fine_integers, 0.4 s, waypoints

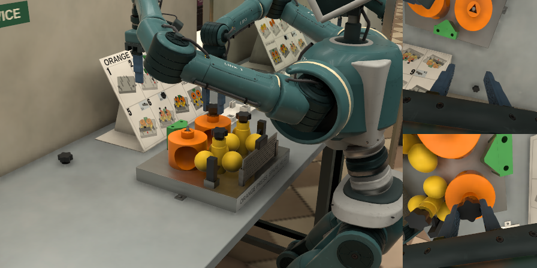R 370 60 153, 0 0 -100, 100 -2 0, 36. L 482 214 271, 0 0 -100, -4 100 0, 54. Base. Camera -269 1196 644, 47 -79 -40, -86 -52 1
36985,6026,15311,-22437,-21940,39,3564,48231,21431,27051,-684,31363,-2,5402,0,0,0

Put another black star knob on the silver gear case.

36945,6135,15203,-29676,-10183,18,3217,48266,21466,27022,-681,31367,-8,5402,-3,17,2
